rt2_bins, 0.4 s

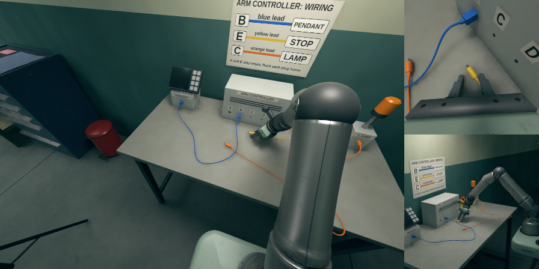R 633 90 17, 27 46 -85, 86 -50 0, 36. Base. Camera 8 176 630, 64 22 -74, 32 -95 0

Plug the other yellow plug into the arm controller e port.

0 129 129 128 128 128 142 186 128 128 128
